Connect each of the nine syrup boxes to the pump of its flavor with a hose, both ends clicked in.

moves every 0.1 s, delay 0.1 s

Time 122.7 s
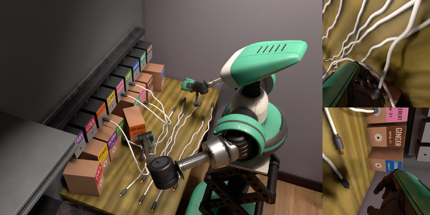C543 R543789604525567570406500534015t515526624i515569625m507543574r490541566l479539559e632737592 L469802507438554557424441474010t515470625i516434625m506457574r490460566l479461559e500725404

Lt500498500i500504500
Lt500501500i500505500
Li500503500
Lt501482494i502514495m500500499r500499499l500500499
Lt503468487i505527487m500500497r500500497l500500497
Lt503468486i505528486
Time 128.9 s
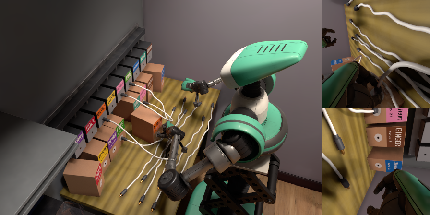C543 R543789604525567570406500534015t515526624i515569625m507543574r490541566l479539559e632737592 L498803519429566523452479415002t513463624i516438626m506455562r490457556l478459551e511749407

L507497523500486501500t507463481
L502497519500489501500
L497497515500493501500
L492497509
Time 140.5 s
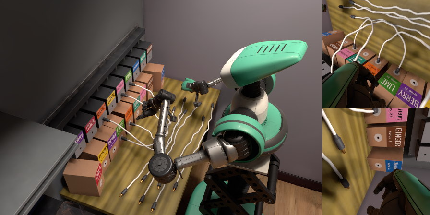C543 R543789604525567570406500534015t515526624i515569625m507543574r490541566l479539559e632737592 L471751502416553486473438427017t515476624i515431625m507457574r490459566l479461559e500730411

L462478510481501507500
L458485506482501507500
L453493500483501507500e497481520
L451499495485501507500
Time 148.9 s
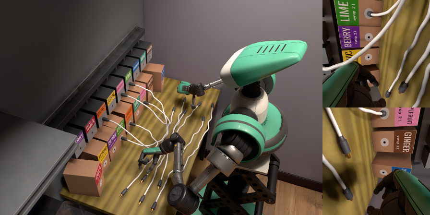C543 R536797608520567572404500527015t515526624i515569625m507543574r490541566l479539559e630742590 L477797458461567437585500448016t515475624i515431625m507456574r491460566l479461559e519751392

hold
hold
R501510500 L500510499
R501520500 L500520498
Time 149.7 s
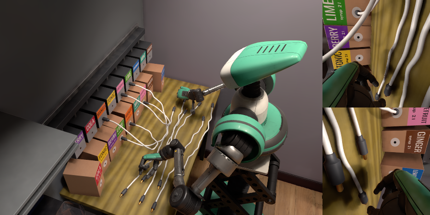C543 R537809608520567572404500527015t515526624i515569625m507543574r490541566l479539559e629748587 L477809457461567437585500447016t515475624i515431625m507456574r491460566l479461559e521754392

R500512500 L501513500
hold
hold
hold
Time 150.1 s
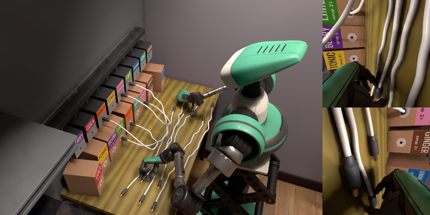C543 R537814608520567572404500527015t515526624i515568625m507543574r490541566l479539559e629751584 L477814457461567437585500447016t515475624i515431625m507456574r491460566l479461559e522756393

R501501499t500504500i500496500 L499501500t500496500i500504500
R501502498 L499502500
Ri500495500 L499502500t500496500i500505500
Rt501503501i501494500 Lt500496500i500505500
Rt501503501i501493500 Lt501496500i501506500
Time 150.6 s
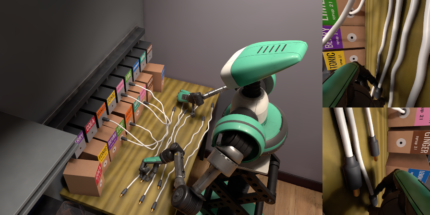C543 R537814608520566572404499527011t514529624i515567626m507543574r490541566l479539559e629751584 L477814458460567437585500447011t514472624i515435626m507456574r491460566l479461559e522756393

Rt501504500i501492499 Lt501496500i501507500
R501502500t501506499i501491499 Lt501496500i501508499
Rt501506499i501491499 Lt500496500
Rt501501500i501494499 Lt501494498i502511497
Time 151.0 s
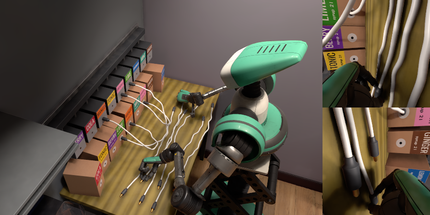C543 R537814608519566572404499527005t515533624i515563627m507543574r490541566l479539559e629751584 L477814458460567437585500447006t515468624i515438626m507456574r491460566l479461559e522756393

R501501500t501515495i503481493m500500499r500500499l500500499 L501501499t503478491i505526489m500500497r500500497l500500498
R501494500t504530487i507467484m500500497r500500497l500500497 L501495499t505465482i508539478l501500497e497496499
R500485500t506540478i509459475 L501489499t505462479i509542474m500500497r500500497e496494498
R496474500500498498500t505537480i508463478m500500497r500500497l501500497 L499484498t505465482i508539478m500500497r499500497l501499497
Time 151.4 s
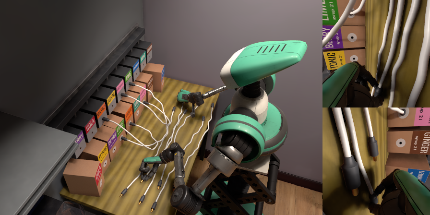C543 R537812608520567572404500527003t515534624i515560626m507544572r490541564l479539558e629751585 L477813457460567437585500447002t515465623i516440626m507456571r491460564l479461557e522756393

R491467498499496497500t504530486i506470485m500500497r500500497e496484512 L499484496499500499500t503472488i506532484m500500497
R484458496499493495500t502521491i504477490m500500497l501501498e491484513 L498483492499500498500t502481492i504526489m500500497r500500497l500500498
R477453493498491492500t502518493i504480492m500500497r500500497l500500498e486488511 L498481489498500497500t502483494i503522492m500500497r500499497l500500498
R471451492498489490500t502520492i501478490m500500497l500500498e479494508 L497480487498501497500m500500497l500500498
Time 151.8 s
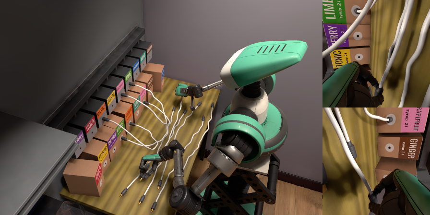C543 R532798607518566573402505520002t515534624i521560626m507544568r490541561l479540555e628745589 L477806455461567437584498446003t515466624i517440626m507456568r490460560l479460554e521753391

R467451491498487490500t504518493i498480491m500500497r500501497l500500498 L496480487498501497500t503482494i503521492m500500497r500499497l500499498
R466453489499486489500m500500497l500501498 L496482487498502497500
R465454488500485489500t504521493i504478491r499501498 L495481487498502497500m500499497r500499498l500499499
R464455488500485488500t503525490i505474489m500501498r499501498l500501499 L495481488498502497500
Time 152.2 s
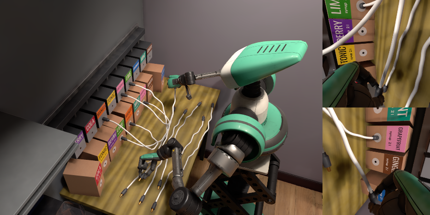C543 R519779603515565574402520503003t516534624i516560626m507544564r491541558l479540552e618744591 L476798450463567436583493445004t515467624i515441626m507456564r490459557l478459552e520747385

R464456487501485488500t503529487i506470486l500501499 L494480488497502497500
R463456485501484488500t503533485i507467483r500501499 L493480490497503497500
R463457484502484488500t504536482i508463480 L492480491497504497500t501479492i504522490r499499499l500499499
R463458482503483489500t504539479i509460476 L491479493498505497500
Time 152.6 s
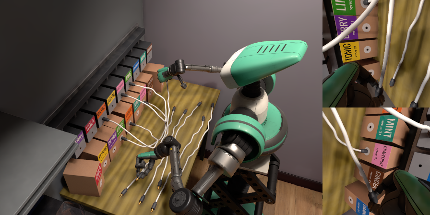C543 R504761597510562578409537483003t517535624i515560626m507545563r490542556l478541551e599745590 L473790446463566435580488442004t516467624i515440626m507455562r490458556l478459551e520741381

R464459481504483489500r500501500 L491479496498505496500t501475490i505526488
R465460479504483490500 L489478499498506496500t502471487i506530485
R465462476504483490500 L488478501497507497500t502472488i506529486
R466465473505483490500 L486478504497508497500t502472488i506530486
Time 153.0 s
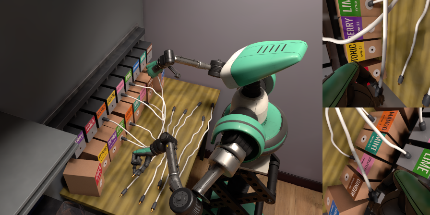C543 R489745589501557582422551465002t517535623i515561626m507545563r490543556l478541551e578739586 L469782445462566436575482436004t516466624i516440626m507455562r489457556l478458551e520736378

R466466471505483491500 L485478506497509497500t502473488i506529486
R467469468506482491500 L482479507497511497500t501480493i504521492r500499499
R467471465506482492500 L480480508497513497500i504523491
R468475460507483492500 L477484507497514497500
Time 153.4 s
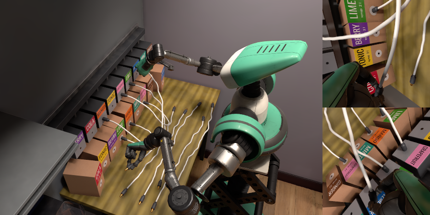C543 R475731577488551585440564453002t517535624i515561626m507545563r490543556l478541551e561730579 L462773447456565438565476428004t516466624i517440626m507455562r490457555l478458550e518732377

R469479456507484493500t502537479i509459475 L474488506496515497500t502476490i501527487r500500501
R471487452507485494500 L471496502496516498500t505471487i500530484e497489499
R473493450506486495500e478475472 L469503498496517498500t508468485i501533482e500490496
R477500449506488495500e482472474 L469511494495518498500t511464482i505536479
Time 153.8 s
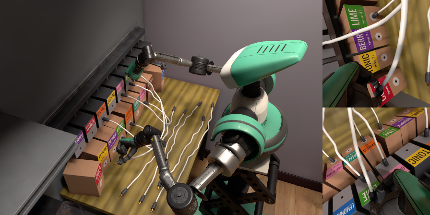C543 R462724559474545586457574448002t516536623i515561626m507545563r490543556l478541551e548720566 L451769449446564445547469417003t511466623i518441626m507455562r490457556l478458550e516729378

R481505449506491496500e484478471 L471517493495519497500t511461479i507539476
R485512450505492497500t503536481 L476522493495520498500t511460478
R489514453504493498500 L481523496495520499500i508538477
R494516458503493498500t503533483i509460477 L489524502494520499500t509462479
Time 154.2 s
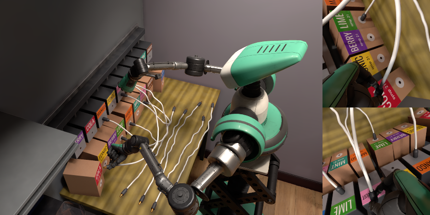C543 R454727538466539585468581450002t516536623i515562626m507545563r490543556l478541551e541712554 L439776447435562456523461411003t514466624i516441626m507455562r490457556l478458550e517727376

R497517461502494498500t501526488i506466483m500501499r500501499l500501499e494501479 L497523508494520499500t508463480i508538478
R500518465501494499500t500519493i505474489m500501498r499501498e496495487 L504521515494520499500t506466483i507535481r500500499
R502517468501494500500t500516495i504477491e497491492 L508520519494520500500t504470486i507532484
R502517471501494500500t501521492i505474489m500499500r499500500e498490493 L511518525494520501500t501477491i505525489m500500499
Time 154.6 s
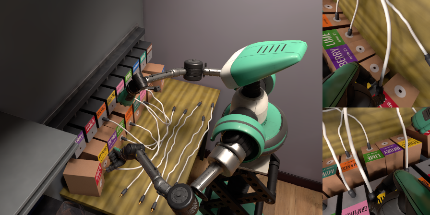C543 R453734523459537583474583451004t515535624i515561626m507546562r490544555l478542550e538712545 L438785452425560471498454411003t519466624i516441626m507455562r490457556l478458550e517729377

R501517475500494499500t502526489i505471486r500500501e498490493 L513517528494519501500t499483494i503519493
R497516481500495499500t502523491i505475489m500500501e498491491 L511514529495517501500
R493515487500495499500t503527489i506472487l500499501e498493491 L507514528495514501500m500500501
R486511495t502523491i505475489e499493489 L499510523497510501500
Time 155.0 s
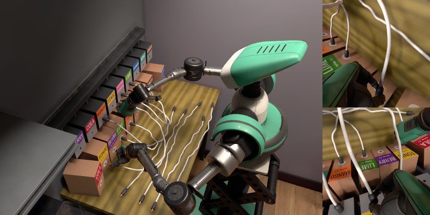C543 R452740513453536581478584450004t514534624i515560626m507545562r490544556l478542550e538708542 L442792463419557486477446419004t518467624i515440626m507455562r490457555l478458550e514732381

R482509500499498500500t503527489i506472487e498497487 L493508517498506500500t500481493i504520492
R487504503t502523491i505475489 L493502509499503500500t500479492i504522491
R495502501t503527489i506472487 Lt499481493i503520492
Rt502520493i504478491r500500499
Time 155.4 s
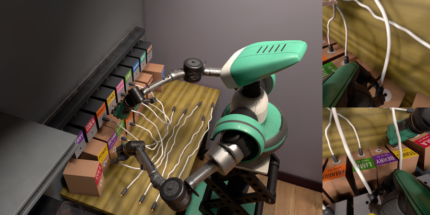C543 R446744513451537579480584449004t514534624i515560626m507545562r490544556l477542551e537706537 L440795469418556491471444423004t518467624i515440626m507455563r490457555l478458550e511734387

Rt502519493i504479492 L501499500
hold
hold
hold
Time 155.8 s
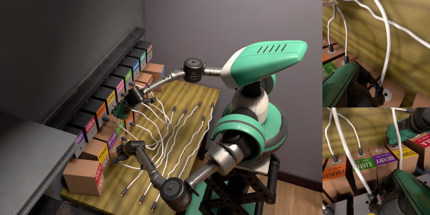C543 R446744513451537579480583449004t514534624i517560626m507545562r490544555l477542551e537707537 L440794469418556491471444422004t517467624i515440626m507455563r490457555l478458550e511734387

hold
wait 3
R498504507500501500500 L498507497500502499500
R495508513500502500500t503518494 L496514495500505498500t499482494i504521492
R495512515500503499500 L495517494499506497500
